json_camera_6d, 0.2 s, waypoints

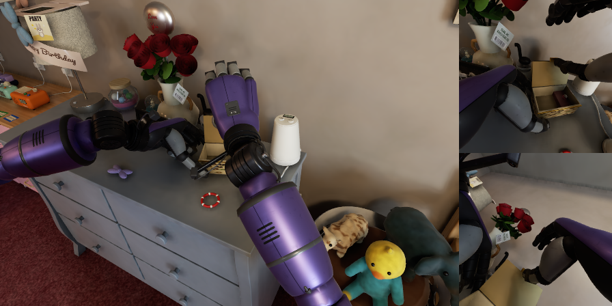R -26 -172 910, -3 -22 98, -23 -95 -22, 91, tips 26 23 217, 37 140 220, 7 140 219, -22 141 213, -48 144 191. L -81 18 981, 70 61 37, -10 59 -80, 74, tips 26 -13 218, 26 -150 219, 11 -76 129, -17 -70 115, -37 -68 103. Camera 644, -6 -79 -61
{"right": {"position": [-0.026, -0.172, 0.910], "rotation": [-0.974, 0.227, 0.019, -0.226, -0.949, -0.220], "gripper": 0.091, "thumb": [0.026, 0.023, 0.217], "index": [0.037, 0.140, 0.220], "middle": [0.007, 0.140, 0.219], "ring": [-0.022, 0.141, 0.213], "little": [-0.048, 0.144, 0.191]}, "left": {"position": [-0.081, 0.018, 0.981], "rotation": [0.708, -0.523, -0.475, -0.098, 0.594, -0.799], "gripper": 0.074, "thumb": [0.026, -0.013, 0.218], "index": [0.026, -0.150, 0.219], "middle": [0.011, -0.076, 0.129], "ring": [-0.017, -0.070, 0.115], "little": [-0.037, -0.068, 0.103]}}

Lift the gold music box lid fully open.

{"right": {"position": [-0.025, -0.172, 0.910], "rotation": [-0.974, 0.227, 0.018, -0.226, -0.949, -0.221], "gripper": 0.090, "thumb": [0.026, 0.024, 0.218], "index": [0.036, 0.140, 0.219], "middle": [0.007, 0.140, 0.219], "ring": [-0.022, 0.141, 0.213], "little": [-0.048, 0.144, 0.191]}, "left": {"position": [-0.082, 0.018, 0.981], "rotation": [0.708, -0.522, -0.475, -0.098, 0.594, -0.799], "gripper": 0.073, "thumb": [0.027, -0.013, 0.218], "index": [0.026, -0.151, 0.219], "middle": [0.011, -0.076, 0.129], "ring": [-0.017, -0.071, 0.116], "little": [-0.037, -0.069, 0.104]}}
